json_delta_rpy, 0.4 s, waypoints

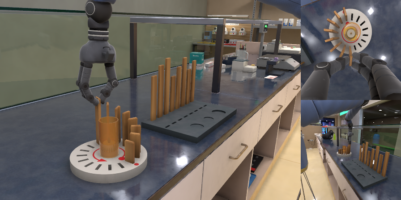R 764 218 186, 3 4 -100, 47 88 5, 3, tips 0 -14 176, 15 12 178, -15 11 178. Base. Camera 222 863 423, 46 -84 -28, -87 -49 2

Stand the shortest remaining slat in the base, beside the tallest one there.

{"arm": {"position": {"x": -0.8, "y": 1.3, "z": -8.7}, "rotation": {"roll": -0.6, "pitch": -0.4, "yaw": 0.0}, "grip": 0.00, "thumb": {"thumb_x": 0.0, "thumb_y": 11.4, "thumb_z": -4.9}, "index": {"index_x": 0.0, "index_y": -7.4, "index_z": -3.1}, "middle": {"middle_x": 0.0, "middle_y": -9.0, "middle_z": -3.7}}}
